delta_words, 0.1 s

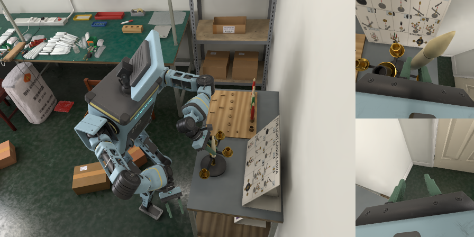R -177 1384 625, 25 54 -81, -96 1 -29, 50. L 38 1187 850, 60 77 -22, -35 0 -94, 18. Base. Camera 1445, -9 73 67, 99 12 0

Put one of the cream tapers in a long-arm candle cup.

R right 0 L left 34 down 18 near 30 tipaway 0 close 6
